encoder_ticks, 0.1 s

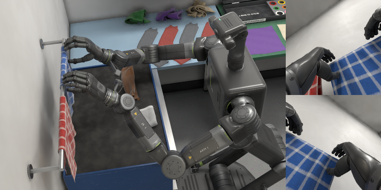R joints 74 24 -49 91 -40 -38 83, 669 -93 1349, 99 16 0, 0 0 100, 54, tips 15 12 124, 21 81 125, 4 81 125, -13 82 122, -27 82 109. L joints 68 16 -38 91 -38 -34 69, 670 79 1350, 99 -15 -1, -1 1 -100, 48, tips 15 -16 124, 21 -79 126, 4 -79 125, -13 -80 122, -28 -81 110. Torso joints 294. Base. Camera 464 1098 2286, -4 -70 -72, -99 13 -6
2886,2321,1495,3088,1598,1620,2991,54,15,12,124,21,81,125,4,81,125,-13,82,122,-27,82,109,2824,2225,1614,3080,1618,1662,2829,48,15,-16,124,21,-79,126,4,-79,125,-13,-80,122,-28,-81,110,294,0,0,2048

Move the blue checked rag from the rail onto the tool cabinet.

2897,2314,1497,3069,1600,1630,2992,34,15,23,124,21,70,125,4,70,125,-13,71,122,-27,77,109,2833,2217,1619,3061,1615,1669,2834,42,15,-18,124,21,-78,126,4,-78,125,-13,-74,122,-28,-75,109,294,0,0,2048
